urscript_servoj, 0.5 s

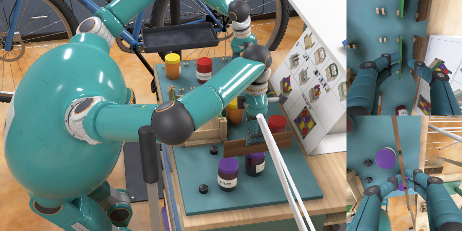R joints 140 81 -101 99 -69 96 -47, 489 -299 1058, 0 -13 -99, 1 -99 12, 0, tips 0 -9 146, 12 6 146, -12 8 146. L joints 136 59 -110 88 -71 68 51, 597 165 973, 19 1 -98, 98 0 19, 12, tips 0 15 145, 12 -15 147, -12 -14 146. Torso joints 412. Base. Camera 177 -1278 1935, 8 78 -62, 99 -13 -4
servoj([2.4513, 1.4085, -1.7614, 1.7330, -1.1996, 1.6821, -0.8150]) # right
rq_move(255) # right
set_thumb([0.000, -0.009, 0.146]) # right
set_index([0.012, 0.006, 0.146]) # right
set_middle([-0.012, 0.008, 0.146]) # right
servoj([2.3752, 1.0258, -1.9150, 1.5404, -1.2354, 1.1937, 0.8968]) # left
rq_move(230) # left
set_thumb([0.000, 0.015, 0.145]) # left
set_index([0.012, -0.015, 0.147]) # left
set_middle([-0.012, -0.014, 0.146]) # left
set_torso([0.412])
set_base([0.000, 0.000, 0.0000])

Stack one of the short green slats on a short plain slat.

set_thumb([0.000, 0.015, 0.132]) # right
set_index([0.012, -0.020, 0.130]) # right
set_middle([-0.012, -0.012, 0.136]) # right
servoj([2.3215, 1.0132, -1.9306, 1.5689, -1.2845, 1.1284, 0.9366]) # left
rq_move(229) # left
set_index([0.012, -0.014, 0.147]) # left
set_base([0.000, 0.000, -0.0001])
